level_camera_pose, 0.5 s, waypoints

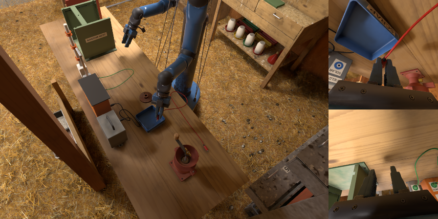R -231 1008 1205, -42 87 -27, 54 0 -84, 36. L 11 1008 620, -13 88 -45, 96 -1 -29, 12. Base. Camera 1102, 3 84 55, 100 -4 0
R442752551458587473554500416036 L503752405487588455596499471012 B500500500

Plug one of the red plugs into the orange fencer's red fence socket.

L460752428466587465572500430000
